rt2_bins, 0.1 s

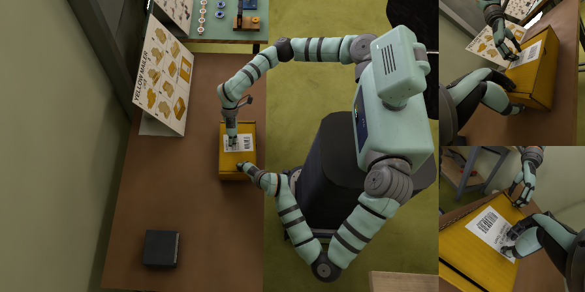R 515 -28 903, 1 1 -100, -4 100 0, 23, tips 11 22 105, 17 57 105, 4 58 105. L 455 112 895, 17 -14 -98, -74 63 -22, 36, tips 13 -15 104, 18 -63 105, 4 -64 105. Base. Camera 478 605 2183, 6 -42 -90, -100 -6 -4

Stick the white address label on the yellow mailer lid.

0 118 128 128 128 128 128 174 128 128 128 128 128 128 128 128 128 128 128 128 128 128 128 141 128 128 128 128 128 128 128 128 128 128 128 128
